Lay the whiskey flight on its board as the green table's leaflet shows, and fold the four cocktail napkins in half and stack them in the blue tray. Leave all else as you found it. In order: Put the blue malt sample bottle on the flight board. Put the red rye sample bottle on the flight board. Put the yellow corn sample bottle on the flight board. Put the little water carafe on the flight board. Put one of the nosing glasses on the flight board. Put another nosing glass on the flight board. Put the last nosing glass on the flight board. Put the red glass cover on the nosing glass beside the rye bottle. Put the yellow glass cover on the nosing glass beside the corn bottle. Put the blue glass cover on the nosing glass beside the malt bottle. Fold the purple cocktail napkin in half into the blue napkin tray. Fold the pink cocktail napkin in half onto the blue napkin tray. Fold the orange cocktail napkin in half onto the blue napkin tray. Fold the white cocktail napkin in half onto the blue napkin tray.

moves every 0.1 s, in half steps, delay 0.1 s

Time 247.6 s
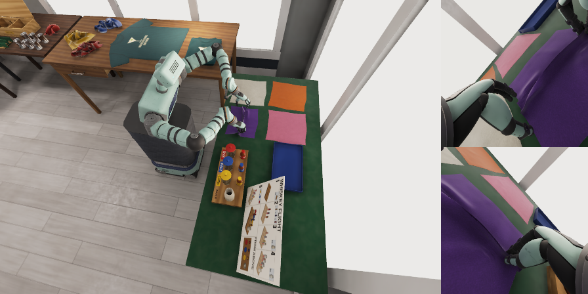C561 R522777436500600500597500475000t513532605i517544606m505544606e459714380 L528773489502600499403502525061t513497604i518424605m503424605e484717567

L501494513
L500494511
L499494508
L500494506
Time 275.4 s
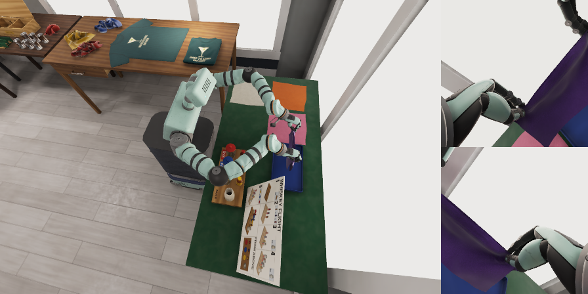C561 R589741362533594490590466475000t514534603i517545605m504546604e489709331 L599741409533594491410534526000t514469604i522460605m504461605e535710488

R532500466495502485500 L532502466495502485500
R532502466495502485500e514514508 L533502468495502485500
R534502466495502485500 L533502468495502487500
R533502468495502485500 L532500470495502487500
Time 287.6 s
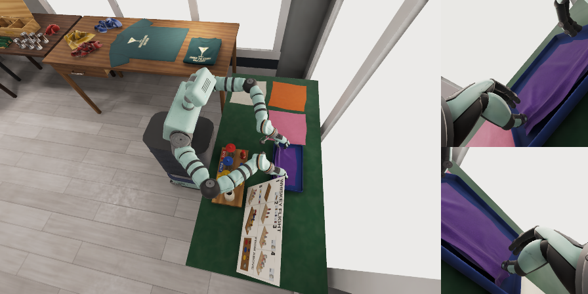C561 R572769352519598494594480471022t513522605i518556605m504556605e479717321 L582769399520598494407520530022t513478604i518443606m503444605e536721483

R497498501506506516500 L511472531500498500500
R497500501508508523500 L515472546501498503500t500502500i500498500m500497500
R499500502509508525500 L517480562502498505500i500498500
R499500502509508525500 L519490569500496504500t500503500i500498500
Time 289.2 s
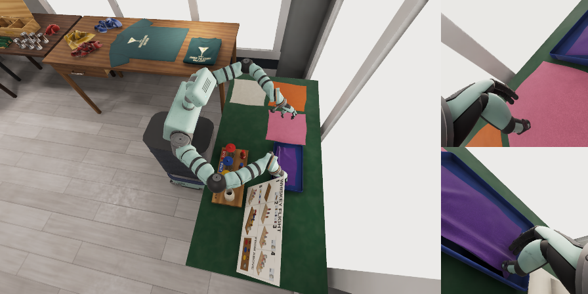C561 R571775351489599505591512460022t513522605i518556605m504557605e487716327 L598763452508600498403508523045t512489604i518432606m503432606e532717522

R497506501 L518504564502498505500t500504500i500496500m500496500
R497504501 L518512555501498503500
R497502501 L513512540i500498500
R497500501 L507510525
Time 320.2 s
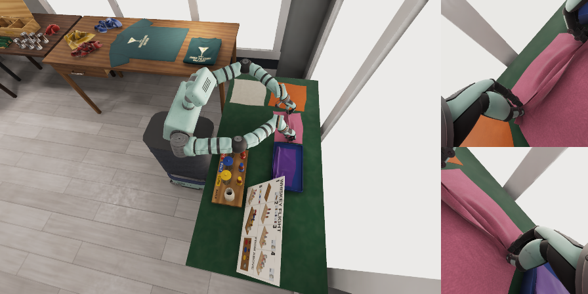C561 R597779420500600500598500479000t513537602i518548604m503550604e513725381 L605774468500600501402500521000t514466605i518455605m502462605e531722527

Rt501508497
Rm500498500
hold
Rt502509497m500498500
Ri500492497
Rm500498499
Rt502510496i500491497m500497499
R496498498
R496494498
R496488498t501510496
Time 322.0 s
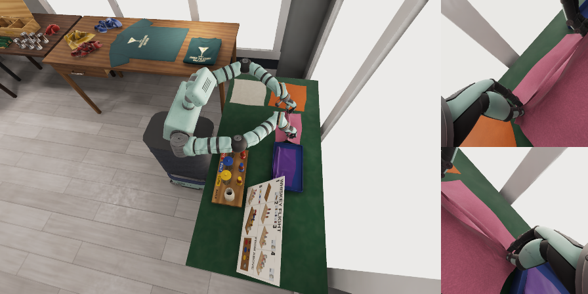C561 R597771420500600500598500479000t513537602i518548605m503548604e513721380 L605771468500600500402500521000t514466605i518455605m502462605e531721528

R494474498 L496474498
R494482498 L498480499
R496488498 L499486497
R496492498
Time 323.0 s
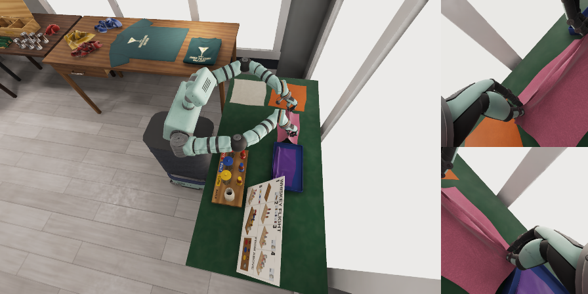C561 R597767420500600500598501479000t513537602i518548605m503548604e512719380 L605766468500600500402500521000t514466605i518455605m502462605e531719527

R496478498 L496478498
R496472498499500497500 L496472498501500498500
R496468498500500496500 L498466499500500496500
R496462498 L498462499e500484494
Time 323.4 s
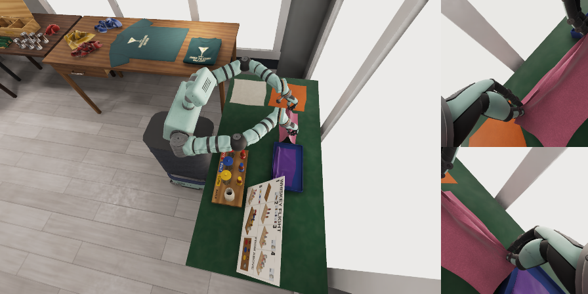C561 R597763420501600499598499479000t513537602i518548605m503548604e512717380 L605762467501600500402501520000t514466605i518455605m502462605e530718527

R496458498500500496500 L498460499499500497500
R497458497 L498456499500500496500
R497458497500500496500 L497456497500500496500
R497460497500500496500 L498460495500500496500
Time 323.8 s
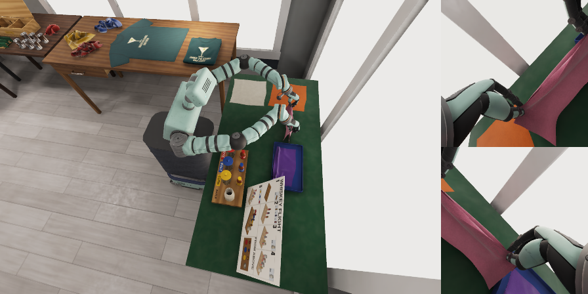C561 R597754420504600499598496479000t513537602i518548605m503548604e511712379 L606753468504600499402504520000t514466605i518455605m502462605e529713528

R497464492500500496500 L499464491500500496500
R498468484498500495500e495484496 L499468482500500496500
R497472475499502493500 L500474474499502493500
R497478466499502493500 L501478466498502490500
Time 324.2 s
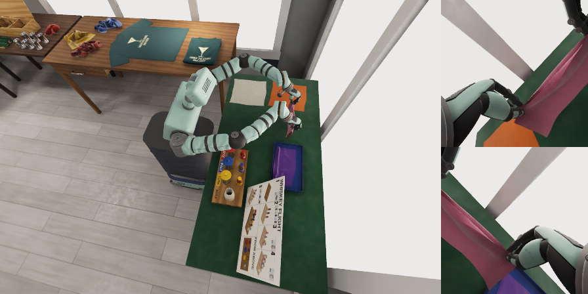C561 R597747418508600498598492479000t513537602i518548605m503548604e511709378 L606747466507600499402507520000t514466605i518455605m502462605e530711526

R498482458497502492500 L501482457498502490500
R499488452498502490500 L501488451498502490500
R500490448498502490500 L502490449498502490500
R501490446498502490500 L501490446498502490500
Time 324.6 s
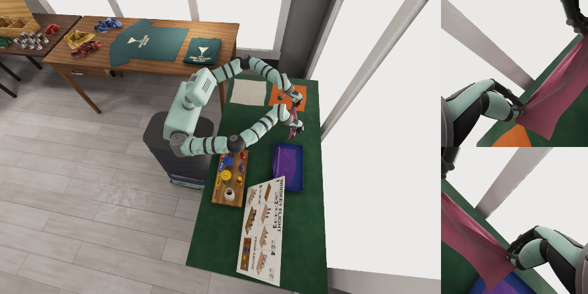C561 R598744408515599496596485478000t513537602i518548605m503548604e509707368 L607744455515599497404515522000t514466605i518455605m502462605e532711520

R498490447498502490500 L501490446498502488500
R498490447498502490500 L501490446498502488500
R501490446498502490500 L502490449496502490500e509498458
R501490446498502490500 L502490449496502490500e506498459
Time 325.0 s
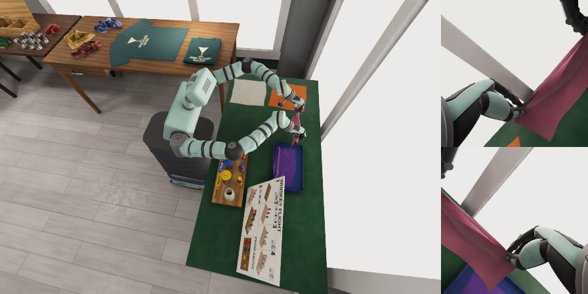C561 R599742396522597494594477477000t513537602i518548605m503548604e506706358 L609742443522597495405523523000t514466605i518455605m502462605e534711512

R500490448498502488500 L502490449498502488500e511510455
R499494450498502490500 L502494449498502488500e508510456
R502496449498502490500 L502496449498502490500e505508457
R502494449498502490500 L502494449496502490500
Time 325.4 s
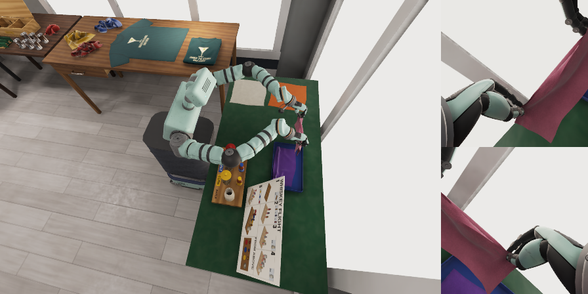C561 R600741386529595492592470476000t513537602i518548605m503548604e503707352 L610741433529596493407530524000t514466605i518455605m502462605e535711505

R502498449498502490500 L502498449496502490500
R505498448496502490500 L504498450498502490500
R504502450496502490500 L504502450498502490500
R504502450498502490500 L504504450496502490500
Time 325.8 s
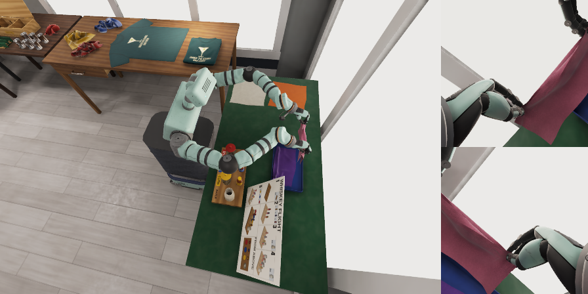C561 R602741374536593490589463475000t513537602i518548605m503548604e500709345 L612741422535593491410537524000t514466605i518455605m502462605e536713496

R504502450498502490500e492510484 L504504450496502490500
R504502450498502490500 L506502450498502488500
R504502450498502490500 L506502450498502488500
R506504450496502490500 L504502450496502490500
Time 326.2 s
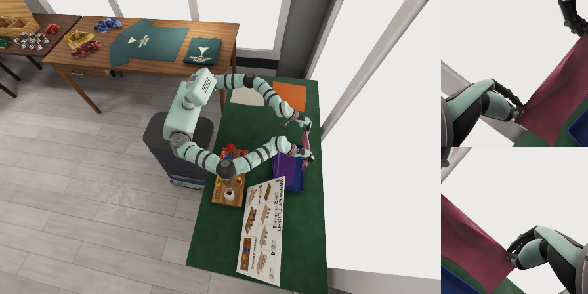C561 R604742361543589487586455475000t513537602i518548605m503548604e497711339 L614742408543589488414545525000t514466605i518455605m502462605e535716482

R506502450496502490500 L503502451496502490500
R504502454498502490500 L503502456498502490500
R503500458497502492500 L504502460498502490500
R501500466498500495500 L501500468497502492500
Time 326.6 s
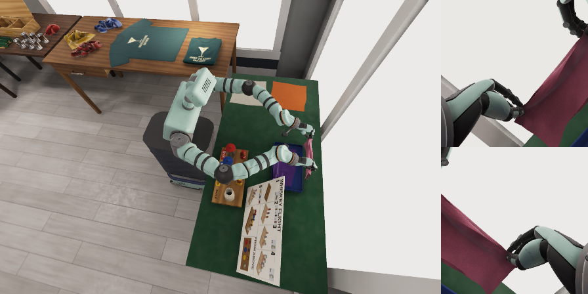C561 R606743351549586485582449475000t513537602i518548605m503548604e495714336 L616744398548587486417550525000t514466605i518455605m502462605e533719473

R501498477498500495500 L499500476498500495500
R500498485498502495500 L499498487
R499498491 L498498495499500497500
hold
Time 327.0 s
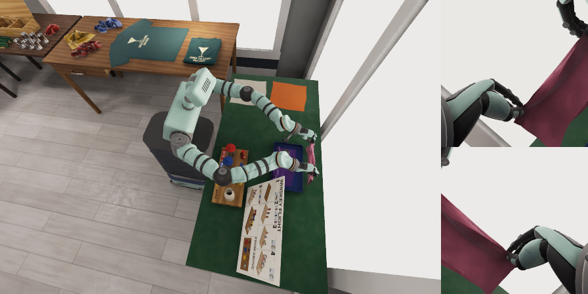C561 R607744344552584483580445475000t513537602i518548605m503548604e494716334 L617744391552584485419554525000t514466605i518455605m502462605e530721464

hold
hold
hold
hold
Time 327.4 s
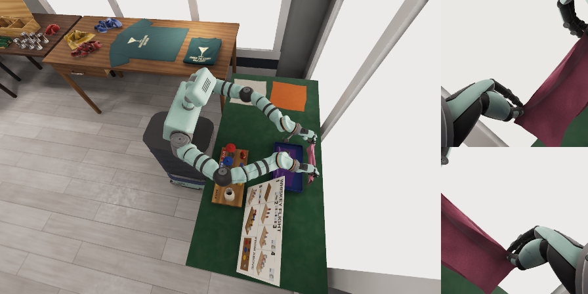C561 R607744344552584483580445475000t513537602i518548605m503548604e494716334 L618744391552584485420554525000t514466605i518455605m502462605e530721464

hold
L493496506
R498496506 L492496510
R499496508
R498496506
hold
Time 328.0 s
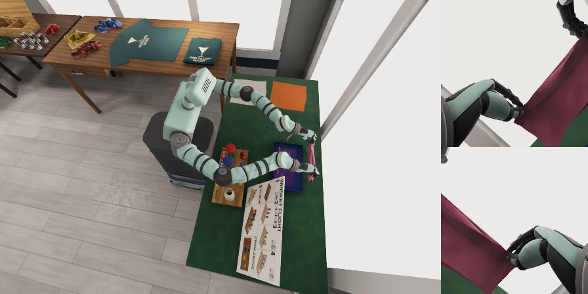C561 R607744345552584483580445475000t513537602i518548605m503548604e494716334 L617744392552584485420554525000t514466605i518455605m502462605e530721465

hold
hold
hold
hold
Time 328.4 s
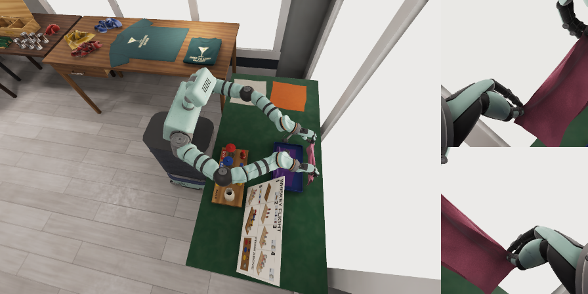C561 R607744345552584483580445475000t513537602i518548605m503548604e494716334 L617744392552584485420554525000t514466605i518455605m502462605e530721465

hold
R498498504 L498500506
R498502504 L498502506
R499508502 L500506506
R501512503 L502512505498502499500
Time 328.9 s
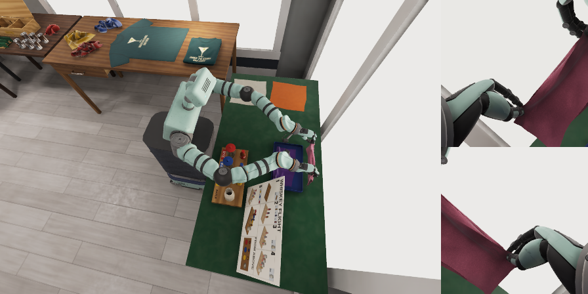C561 R607745345552584483580445475000t513537602i518548605m503548604e494716335 L618745392552584485420554525000t514466605i518455605m502462605e530722465

R503516503e511508511 L501516507
R503518503 L499518508
R500518504 L495518507
R500518504 L491518505
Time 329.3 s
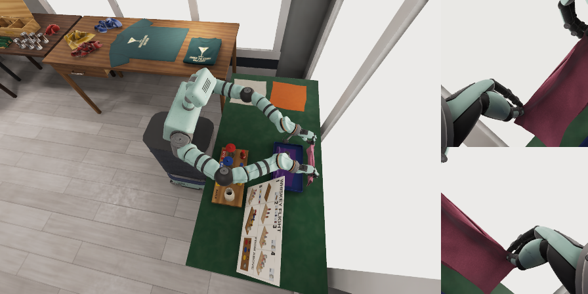C561 R609749345552584483580445475000t513537602i518548605m503548604e495718335 L619749393552584484420555525000t514466605i518455605m502462605e531724466

R498518504 L487518505e501506503
R498516504500498500500 L484516506e502504505
R496518505 L482512507
R490518504 L479512509
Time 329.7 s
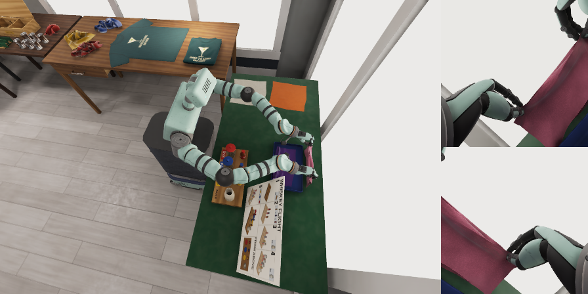C561 R609754345552584484580445475000t513537602i518548605m503548604e496721335 L617754393552584484420555525000t514466605i518455605m502462605e532725469

R487516505 L479514509
R485514505 L479512509
R482514506 L478510506
R481510505 L477510508
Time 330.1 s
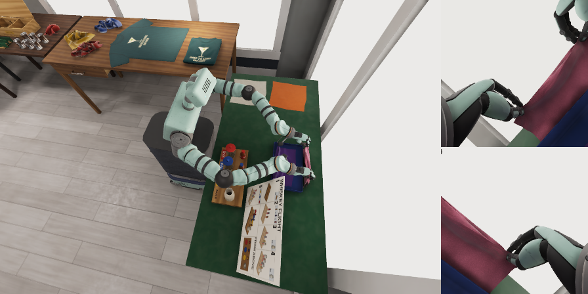C561 R606759346552584484580445475000t513537602i518548605m503548604e494723333 L613757394552584484420555525000t514466605i518455605m502462605e534726473

R480510507 L477510508499500502500
R480510507 L480510507501500503500
R481510505 L480510507501500503500
R481510505501500503500 L480510507500500504500
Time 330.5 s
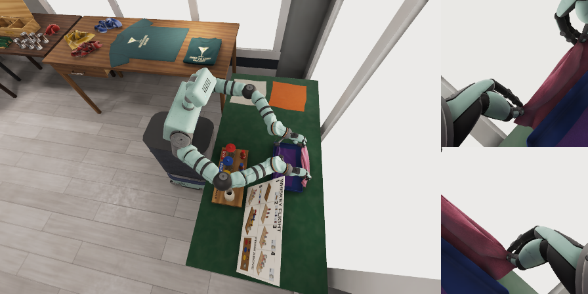C561 R603762346552584484580445475000t513537602i518548605m503548604e492724331 L608760395551584484420554525000t514466605i518455605m502462605e535727476

R478510506 L478512506500500504500
R478510506502500505500 L477512508501500503500
R480510507 L479510509501500503500
R482510506500500504500e500498500 L480510507500500504500
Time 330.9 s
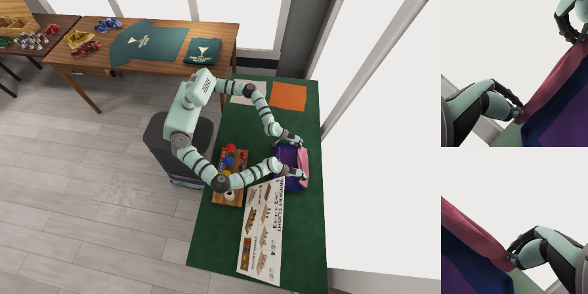C561 R599764347550585485581447475000t513537602i518548605m503548604e490725329 L604763395549585484419552526000t514466605i518455605m502462605e535728478

R481510505500500504500 L480510507502500505500e500500500
R480508507502500505500 L480510507
R480510507 L480510507501500503500
R481510505500500504500 L480512507500500504500
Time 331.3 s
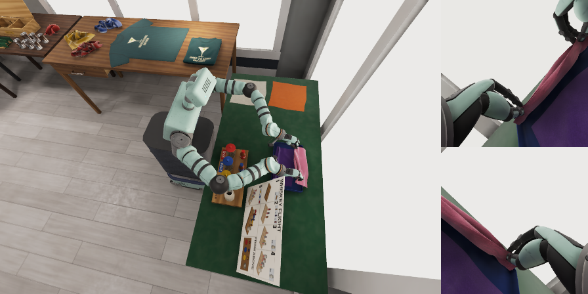C561 R595767348548587486583450474000t513537602i518548605m503548604e489724327 L600766396547587485417549526000t514466605i518455605m502462605e536728480

R481510505500500504500 L481510505500500504500
R481508505502500505500 L480510507501500503500
R480506507 L478508506501500503500
R478504506501500503500 L478506506503500503500
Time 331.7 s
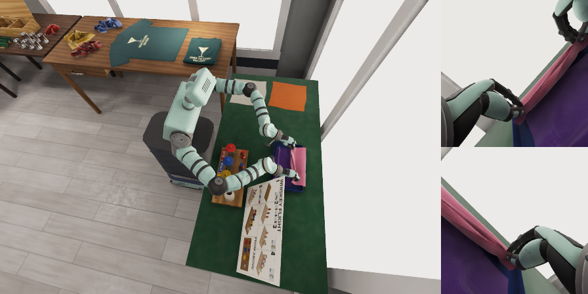C561 R590771349544589487585454474000t513537602i518548605m503548604e486724325 L596770397545588486416547527000t514466605i518455605m502462605e536730482

R475504507500500504500 L475504507
R475502507 L475504507501500503500
R477500508501500503500 L477504508500498504500
R478500506501500503500 L477504508e501500503
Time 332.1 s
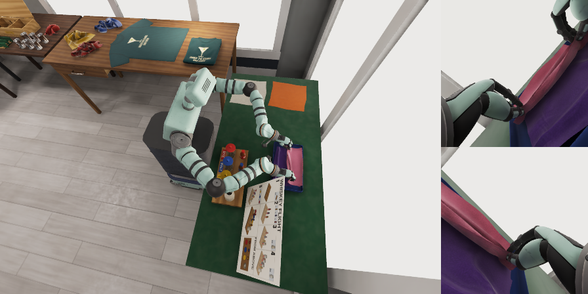C561 R585772350542590487586456474000t513537602i518548605m503548604e484724323 L591772398542590487415545527000t514466605i518455605m502462605e536731484

R478500506501500503500 L480504507501500503500
R482500506501500503500 L482502506
R488498503 L487500505
R492498503 L490500502499500502500
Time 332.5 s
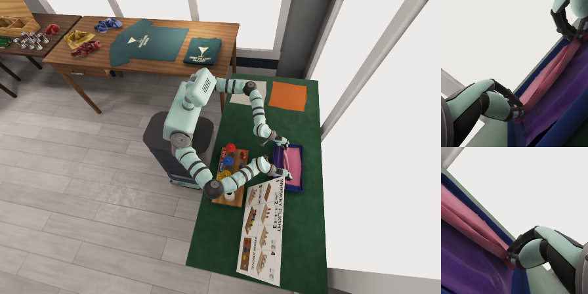C561 R581773351541590488586457473000t513537602i518548605m503548604e482724322 L587773399541590487414543527000t514466605i518455605m502462605e537730485

L495498502
R497496503
hold
hold
hold
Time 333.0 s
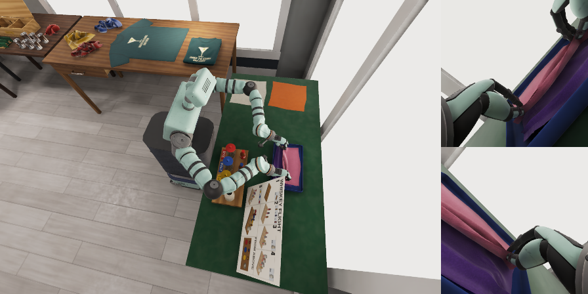C561 R581773351541591488587458473000t513537602i518548605m503548604e482724322 L586773399540591487414542527000t514466605i518455605m502462605e537731485

hold
L499496502
L500496500
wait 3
R497496503 L497496503
R495498502 L494496504
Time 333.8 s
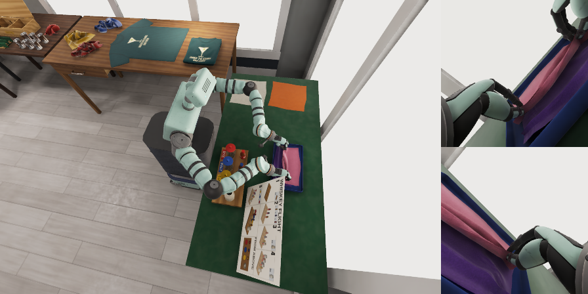C561 R581773351541591488587458473000t513537602i518548605m503548604e482724322 L586773399540591487414542527000t514466605i518455605m502462605e537731485

R492498503500502500500 L494496504
R490498504 L491496505
R489498506 L491496505
R490498504 L491498505
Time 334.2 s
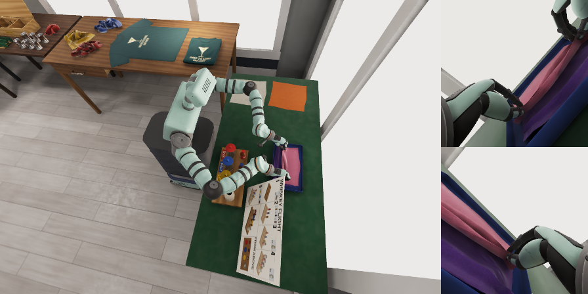C561 R579774351541591488586458473000t513537602i518548605m503548604e481724321 L585773399540591487414542527000t514466605i518455605m502462605e537731485

R490496502 L492498503
R492496503 L494496504
hold
hold
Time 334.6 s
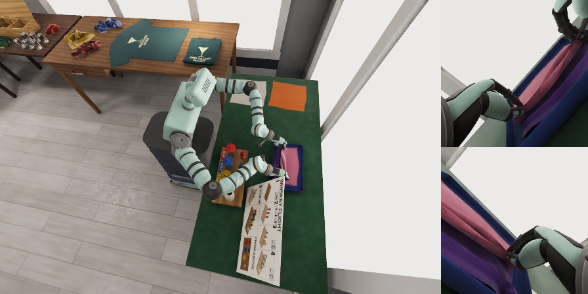C561 R578774351541591488586458473000t513537602i518548605m503548604e480724321 L584773400540591487414542527000t514466605i518455605m502462605e537731486

hold
Rt501508497i499492497 Lt501485494i499509496m502503498
Rt500499500i499498499m500502501 Lt500495497i499501498m501496499
Rt500489501i499505500m500506501 Lt499507499i499492500m501490499
Rt500486502i500508501m500507502 Lt499511500i499490500m500486500
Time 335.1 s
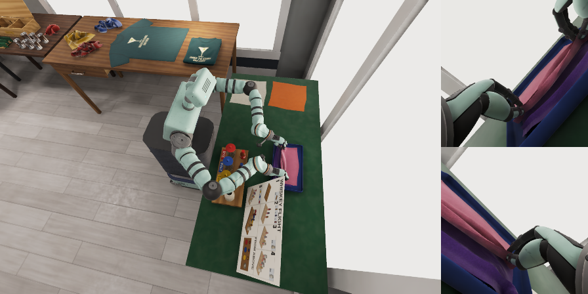C561 R578774351540591488586458473000t513536603i518548605m503549604e480724321 L584773400540591487414542527000t514465604i518454605m503459605e537731486

Rt500487502i500508501m500506501 Lt498513500i500490500m500486500
Rt500493501 Lt499507501i500495501m500491501
Rm500501500 Li500498500
hold
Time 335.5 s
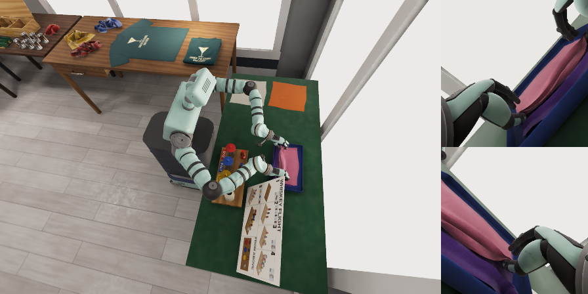C561 R578774351540591488586458473021t513523604i518556605m503556605e480724321 L584773400540591487414542527021t512477605i518444605m503444605e537731486

R497496503 L497496503
R495494502e507494505 L495494502
R495492502 L495494502
R497494503
hold
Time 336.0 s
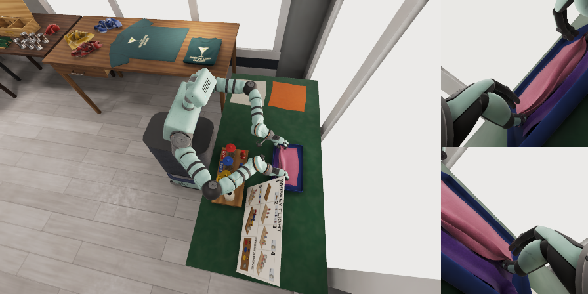C561 R577773352541591488586458473021t513523604i518556605m503556605e480722321 L584773400540591487414542527021t512477605i518444605m503444605e537731486

hold
R497496503499500502500 L497494503502500501500
R495494502
R492494503499500502500 L495492502501500503500
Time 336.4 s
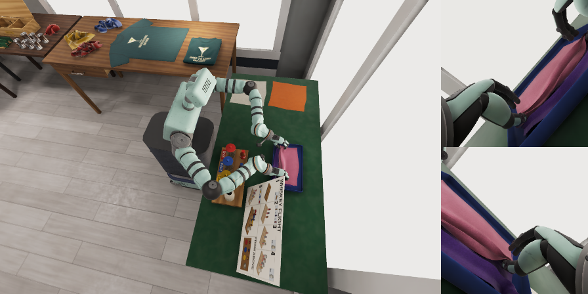C561 R577773352540591487587458473021t513523604i518556605m503556605e480722321 L583773400540591488413542527021t512477605i518444605m503444605e537730486

R491494505500500504500 L493492501502500505500
R491492505 L494490504502500505500
R490492504500500504500 L494488504502500505500
R490490504502500505500 L495486502501502507500
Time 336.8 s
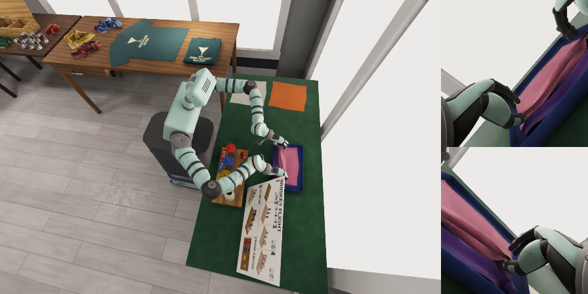C561 R575773352538592488588461473021t513523604i518556605m503556605e480721321 L583772400537592489412538528021t512477605i518444605m503444605e537729486

R490490502502500505500 L497486501501500507500
R492486503502500505500 L497484503502500505500
R495482502501500507500 L497482503502500505500
R495478502501500507500 L499480502500500504500e498484495
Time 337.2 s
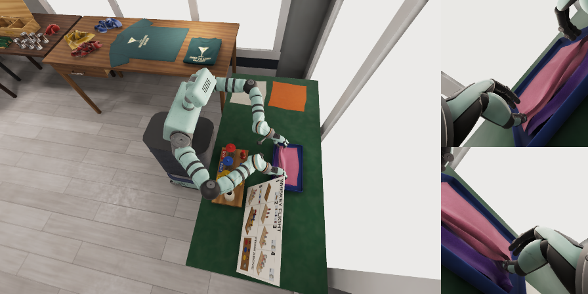C561 R573771352533594489589465472021t513523604i518556605m503556605e479719320 L582769400532594491410534529021t512477605i518444605m503444605e537727486

R497474503501500507500 L499476502502500505500
R497470503501500507500 L497474501501500507500
R498468504502500505500 L497474501501500507500
R499468502502500505500 L499474502502500505500
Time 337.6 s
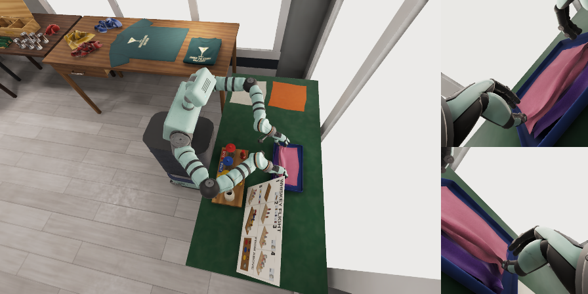C561 R573765353528596491591471471021t513523604i518556605m503556605e478715321 L582764400527596492409528529021t512477605i518444605m503444605e536722485

R499470502501500507500 L498474504500500504500
R499476502 L498480504501500503500
R499482502501500503500 L499486502501500503500
hold
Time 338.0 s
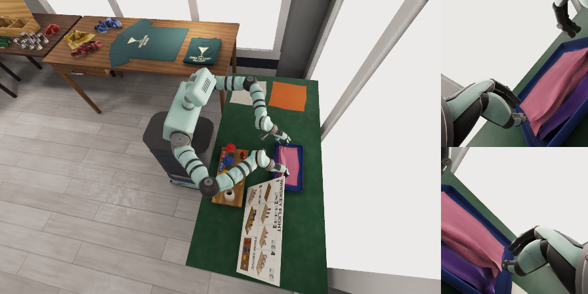C561 R573760352524597492592474471021t513523604i518556605m503556605e478713321 L582760400524597493408526530021t512477605i518444605m503444605e536720485

hold
hold
hold
B500501500
B500507502
